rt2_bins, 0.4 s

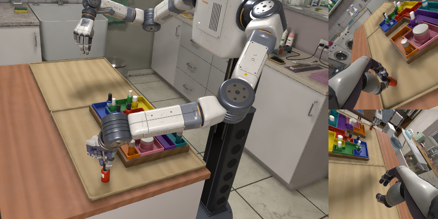R 477 -421 198, 0 0 -100, 58 82 0, 28, tips 15 25 124, 24 69 125, 6 69 125, -10 40 66, -21 39 60. L 600 237 75, 0 0 -100, -3 100 0, 9, tips 15 -35 124, 24 -59 126, 6 -59 125, -10 -40 65, -21 -39 59. Base. Camera 854 953 715, -45 -74 -49, -88 46 12

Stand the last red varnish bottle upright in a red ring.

0 128 128 128 128 128 128 180 128 128 128 128 128 128 128 128 128 128 128 128 128 128 128 128 128 157 128 128 128 255 128 128 128 128 129 128 128 128 128 128 128 126 128 128 126 128 128 128
